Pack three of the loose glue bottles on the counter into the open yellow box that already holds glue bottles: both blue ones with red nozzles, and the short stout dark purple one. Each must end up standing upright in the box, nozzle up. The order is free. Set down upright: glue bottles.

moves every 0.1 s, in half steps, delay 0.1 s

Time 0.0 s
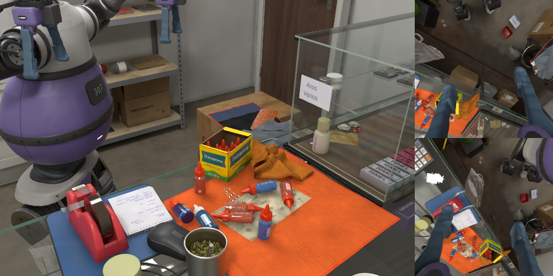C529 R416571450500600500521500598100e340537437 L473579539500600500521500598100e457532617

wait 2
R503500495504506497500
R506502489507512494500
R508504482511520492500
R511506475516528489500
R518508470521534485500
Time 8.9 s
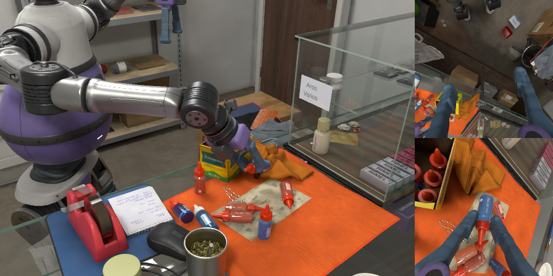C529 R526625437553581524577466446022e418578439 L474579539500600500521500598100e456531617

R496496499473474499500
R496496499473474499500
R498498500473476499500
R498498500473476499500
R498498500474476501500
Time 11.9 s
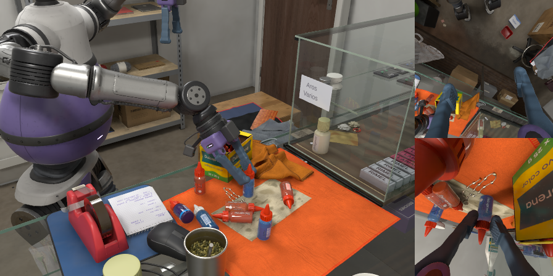C529 R523632436557577472546498589022e415569438 L473579539500600500521500598100e456531617

hold
R500500500500500500511
hold
hold
hold
R500498498500500502500
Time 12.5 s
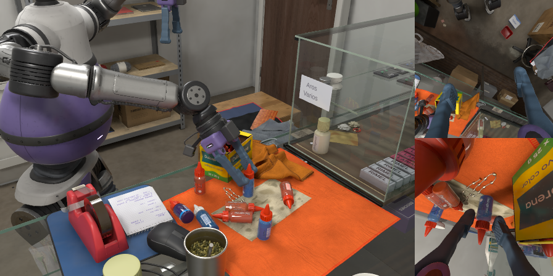C529 R523632436557577472546498589033e415569438 L474579539500600500521500598100e456531617

R504488497504500509500
R507476496506500519500
R509472496506500521500
R507476496508500519500
R504488497504500511500
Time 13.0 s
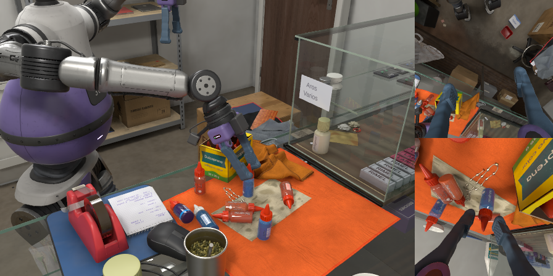C529 R525627435547585476546500589033e419568442 L474579539500600500521500598100e456531617

hold
hold
R500500500500500500474
hold
hold
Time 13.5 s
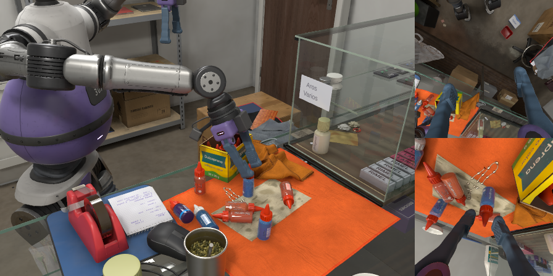C529 R525626435544587477546500589023e421568444 L474579539500600500521500598100e456531617

hold
R500500500
hold
R500500500500500500497
hold
hold
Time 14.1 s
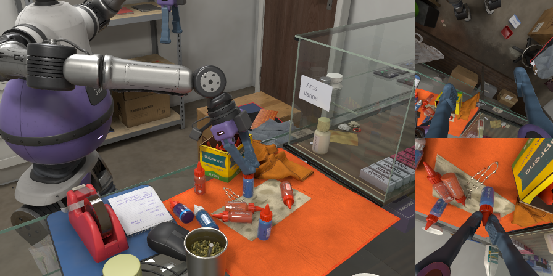C529 R525626435544587477546500589008e421568444 L473579539500600500521500598100e456531617

hold
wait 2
R498474500
R497448505e495470503
R495426513500502500500
R488418523500504500500
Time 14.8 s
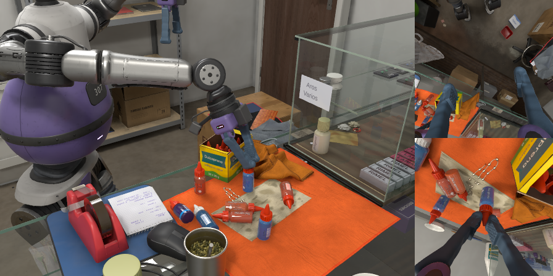C529 R525620436544587477546500589008e421565444 L474579539500600500521500598100e456531617

R480416541500506500500
R473420555498506500500
R464436573498506500500
R458456584498508500500
R458480584500508500500
